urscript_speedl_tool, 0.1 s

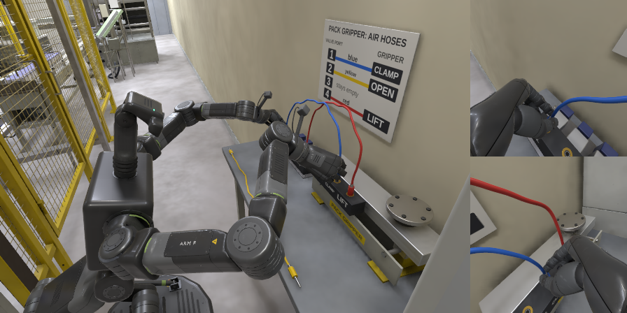R 268 470 655, 57 67 48, 64 0 -77, 0, tips 15 36 124, 16 55 126, 7 44 74, -10 40 66, -21 39 59. L 180 535 1070, 73 67 -12, -17 0 -99, 0, tips 16 -37 125, 17 -54 126, 6 -44 72, -10 -40 64, -21 -39 57. Base. Camera 1498, -4 53 85, 100 7 0

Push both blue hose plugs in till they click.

speedl(in_tool([0.000, 0.000, 0.000, 0.00, 0.00, 0.00]), a=5) # right
rq_move(255) # right
set_thumb([0.000, 0.000, 0.000]) # right
set_index([0.001, -0.010, -0.010]) # right
set_middle([0.000, 0.000, 0.000]) # right
set_ring([0.000, 0.000, 0.000]) # right
set_little([0.001, 0.002, -0.013]) # right
speedl(in_tool([0.000, 0.000, 0.000, 0.00, 0.00, 0.00]), a=5) # left
rq_move(255) # left
set_thumb([0.000, 0.000, 0.000]) # left
set_index([0.000, 0.000, 0.000]) # left
set_middle([0.000, 0.000, -0.010]) # left
set_ring([0.001, 0.004, -0.009]) # left
set_little([0.005, 0.000, -0.012]) # left
set_base([0.000, 0.000, 0.00])
